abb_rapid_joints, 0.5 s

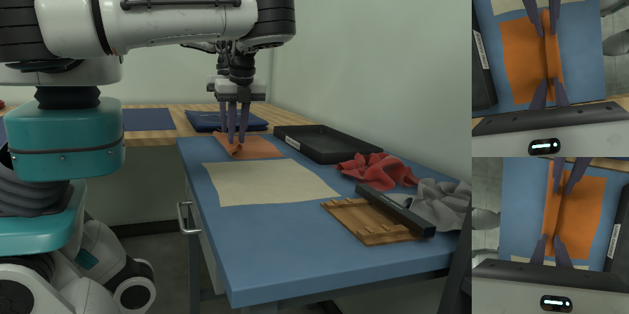R joints 97 5 -97 86 -82 72 -7, 433 95 865, 1 21 -98, 100 -5 0, 20. L joints 110 54 -115 105 -72 71 -48, 450 224 865, -1 -21 -98, -100 6 0, 18. Torso joints 288. Base. Camera 163 -715 1087, 30 90 -31, 95 -31 3
T_ROB_R: MoveAbsJ [96.6,5.1,-97.1,86.0,-81.6,72.1,-7.1], vmax, fine, tool0;
T_ROB_R: g_MoveTo 20.4;
T_ROB_L: MoveAbsJ [109.7,53.9,-114.7,104.6,-71.7,70.9,-48.3], vmax, fine, tool0;
T_ROB_L: g_MoveTo 18.4;
Set_torso [288.5];
Set_base [0.0,0.0,0.0];

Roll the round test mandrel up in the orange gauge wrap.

T_ROB_R: MoveAbsJ [96.4,4.7,-96.7,83.1,-81.0,72.7,-9.7], vmax, fine, tool0;
T_ROB_R: g_MoveTo 43.7;
T_ROB_L: MoveAbsJ [109.3,52.9,-114.3,102.7,-71.2,71.2,-49.1], vmax, fine, tool0;
T_ROB_L: g_MoveTo 43.6;
